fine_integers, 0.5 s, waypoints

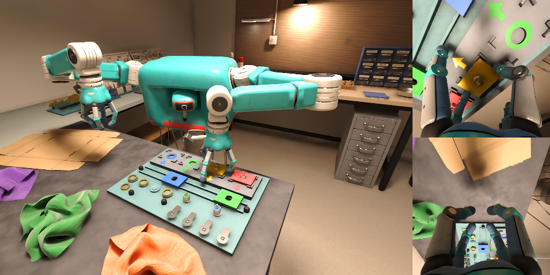R 447 -123 952, 1 -1 -100, -58 82 -1, 32, tips 0 -23 123, 23 0 123, 0 23 123, -23 0 123. L 399 260 839, 1 -2 -100, -26 -97 2, 59, tips 0 36 123, 76 0 122, 0 -36 123, -83 0 119. Base. Camera 919 432 1221, -83 -33 -46, -36 93 -3
44650,-12347,95167,-9507,29858,-178,3250,0,-2316,12311,2275,0,12335,0,2274,12335,-2327,0,12331,39926,25960,83852,30970,-4060,214,5894,0,3613,12296,7559,0,12228,0,-3621,12262,-8300,0,11883,0,0,0

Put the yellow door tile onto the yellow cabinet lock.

44631,-12336,95185,-9506,29856,-181,3284,0,-2306,12311,2309,0,12347,0,2308,12346,-2308,0,12347,39866,25917,83563,30966,-4059,241,4421,0,3217,12200,7659,0,12228,0,-3118,12159,-8402,0,11782,-5,0,0
